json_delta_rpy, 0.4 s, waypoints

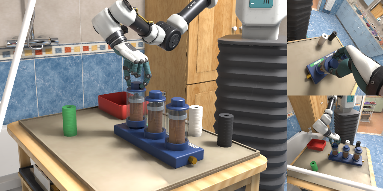R 498 -341 997, 0 0 -100, 1 100 0, 33, tips 15 22 125, 24 69 125, 7 70 125, -10 43 56, -22 41 51. Base. Camera 1510 112 1244, -89 -38 -25, -39 92 0

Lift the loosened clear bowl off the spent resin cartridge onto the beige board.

{"arm": {"position": {"x": 1.1, "y": 0.4, "z": -2.0}, "rotation": {"roll": 0.0, "pitch": 0.1, "yaw": -17.3}, "grip": 0.20, "thumb": {"thumb_x": 1.2, "thumb_y": 16.6, "thumb_z": -3.8}, "index": {"index_x": -0.7, "index_y": -6.2, "index_z": -1.2}, "middle": {"middle_x": -1.0, "middle_y": -6.9, "middle_z": -1.9}, "ring": {"ring_x": 0.0, "ring_y": -3.0, "ring_z": 9.0}, "little": {"little_x": 1.0, "little_y": -2.0, "little_z": 7.0}}, "base": {"forward": -0.1, "left": -0.1, "turn_left": 0.0}}
